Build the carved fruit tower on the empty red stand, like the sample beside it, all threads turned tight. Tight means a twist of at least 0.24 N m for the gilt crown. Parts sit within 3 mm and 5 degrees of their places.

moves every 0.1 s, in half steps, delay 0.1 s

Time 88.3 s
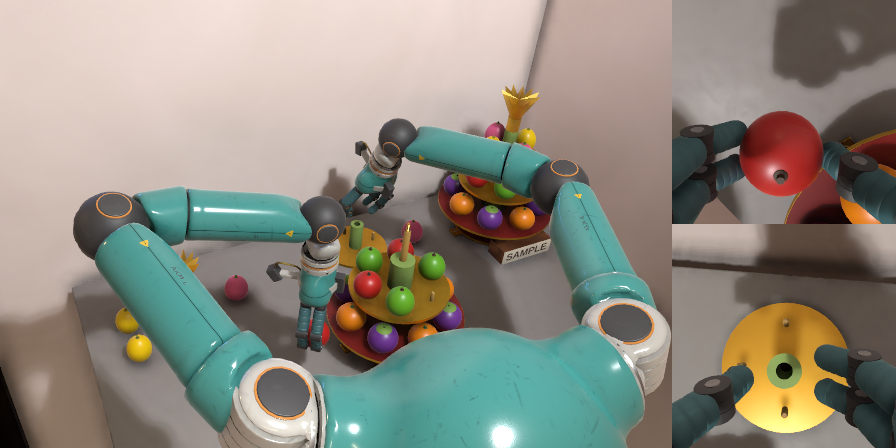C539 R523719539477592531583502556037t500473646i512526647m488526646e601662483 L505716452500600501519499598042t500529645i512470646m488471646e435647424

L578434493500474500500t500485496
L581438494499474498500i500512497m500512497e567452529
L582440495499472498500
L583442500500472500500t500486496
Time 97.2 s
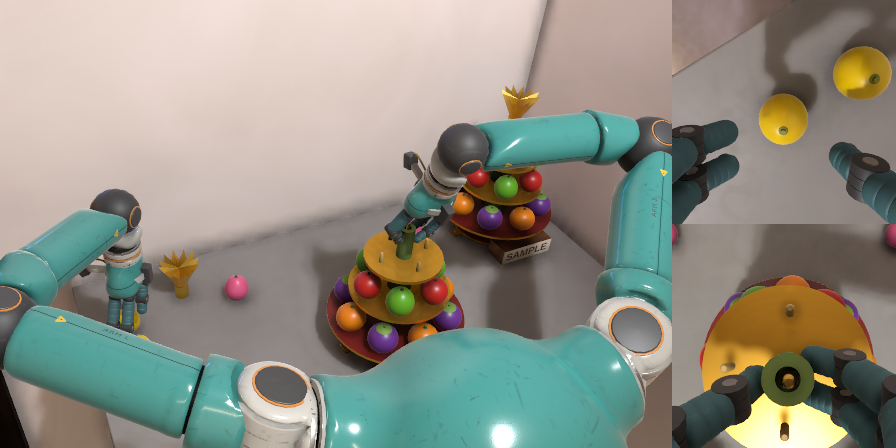C539 R540685476480593531584500555017t500483644i512518646m488516646e625635472 L425723457500600501510499599055t500536645i512465646m488465646e413653384

R500504500t500500499i500499500m500499500 L500548500
R500504500500502500500t500499500i500501500m500501500 L500556500
Rt500498500i500503500m500503500 L499552498t500496500i500504500m500504500
R500500500t500498500i500504500m500504500 L499542498t500493500i500507500m500507500
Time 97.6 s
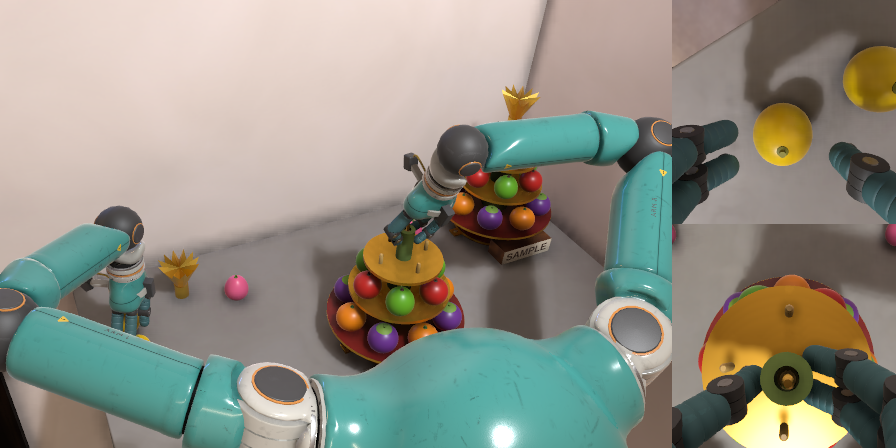C539 R540686476480593531584500554021t500481645i512520647m488518646e625635472 L425733457500600501510499599055t500536645i512465646m488465646e412655385

R500498500t500494500i500506500m500506500 L500530500t500492499i500506499m500506499
R500488500t500494500i500504500 L500516500t500498500i500502500m500502500
R500476500 Lt500496500i500504500m500504500
R501462502m500502501
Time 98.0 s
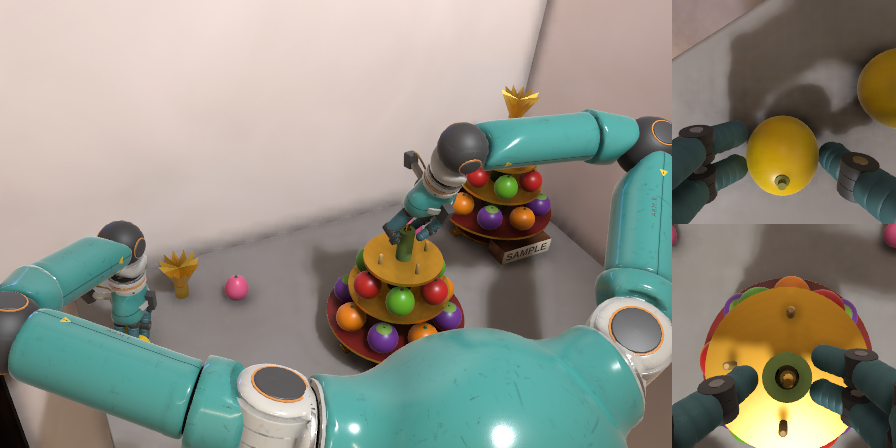C539 R540684476480593531584500554032t500475645i512525647m488524646e625635472 L425738457500600501510499599043t500530645i512470646m488470646e412657386

R503452510500502500500t500495501i500504500m500505501 Li500504500m500504500
R508460537500504500500t500489501i500511500m500511501 Lt500493498i500505499m500505499
R511476564500506500500m500510500e512500496 L501498502t500481493i500514496m500514496
R516500583500510500500t500494500e513510500 L501488502t500472488i500521493m500521493e500490500
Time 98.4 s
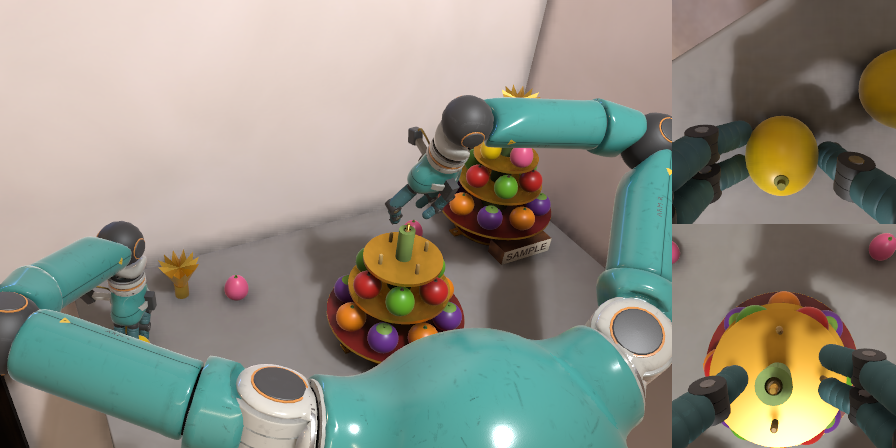C539 R541675481480593531585501552047t500467646i512531647m488531647e625633471 L425738457500600501510499599037t500527645i512473646m488473646e412657386

R517518592501510502500e514520505 L501476502t500475490i500519494m500520494e502484499
R519534594501510502500 L508464501t500476491i500520494
R518544589503510500500 L522456503t500478492i500519494m500519494
R517552585502510499500 L543452507i500518495
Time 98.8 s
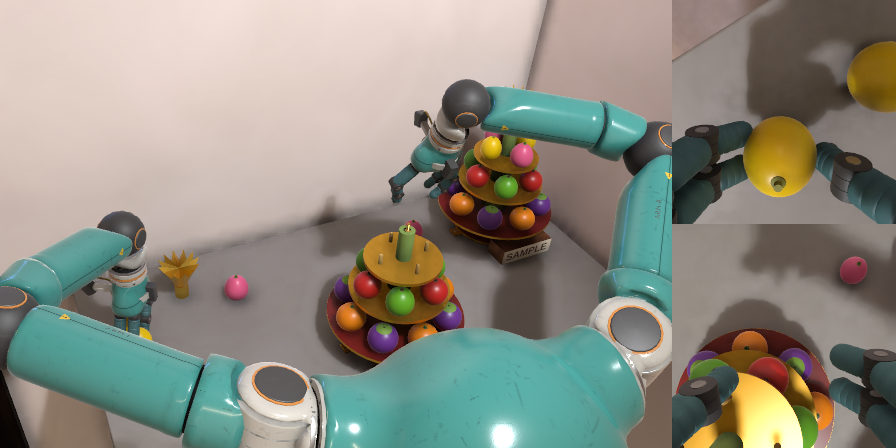C539 R545680501482593533589501545055t500463646i512536647m488535647e628636472 L427732458500600501510499599034t500525644i512474646m488474646e413655386

R515556582500510500500 L563452510t500479493m500518495
R515560579501510502500 L578452513i500517495
R517566575503510500500 L585452516t500480493m500517495
R515568572503510500500 L588452513t500480493
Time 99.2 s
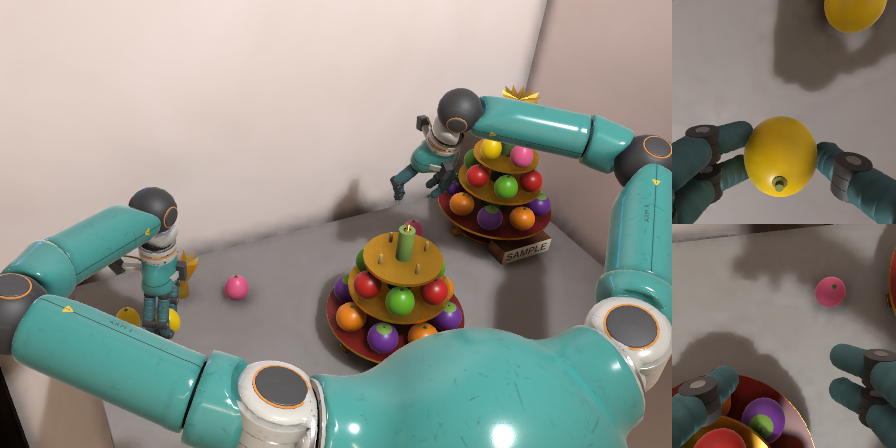C539 R548693519485593534592501538055t500463646i512536647m488536647e628644475 L441722460500600501510499599035t500525644i512474646m488474646e414652389

R512570569501510502500e487530512 L588452513t500481494i500515496m500516496
R514572568501510502500 L589452515m500515496
R514574568501510502500 L589454515t500482494e528478554
R511576564502508499500 L589456515i500514496e532478556
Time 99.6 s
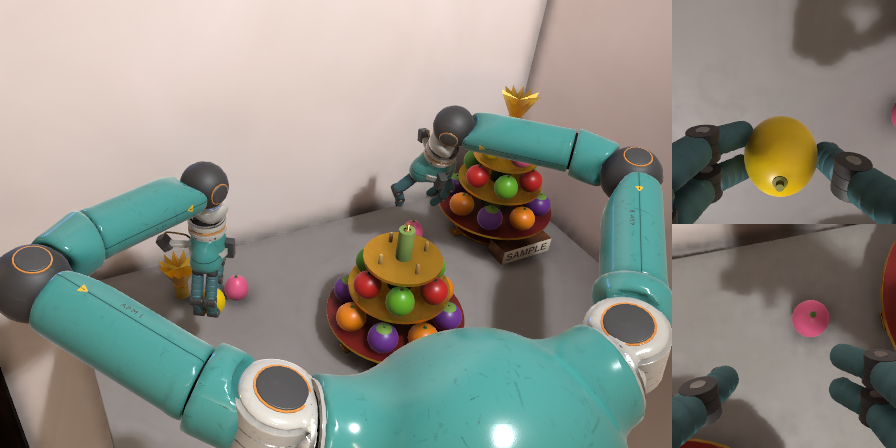C539 R551708535487592536595502531055t500463646i512536647m488536647e625651478 L461711463500600501510499599035t500526645i512474646m488474646e418649399

R513570560502508499500 L589454515t500483494m500514496e538474557
R510556550501508502500 L589452515e541476557
R508544537501506502500 L588454513t500483495i500513497e545476556
R504524522 L589454515
